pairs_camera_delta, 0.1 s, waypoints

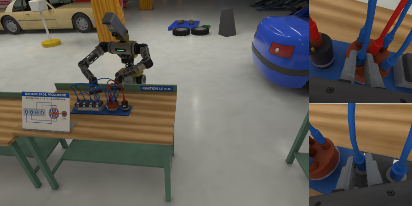R -499 -29 1740, 31 87 -38, -94 23 -25, 18. L -340 -54 1731, -9 92 -37, -99 -3 16, 16. Base. Camera 1013, -6 -83 -55

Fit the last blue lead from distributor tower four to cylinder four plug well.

R: position x=+0 y=-1 z=+0 rotation rx=+0.8 ry=-0.1 rz=+0.1 grip=+10 | L: position x=-1 y=-1 z=-1 rotation rx=+0.1 ry=+0.1 rz=+0.0 grip=+10 | base forward=+0 left=+0 turn_left=+0.1
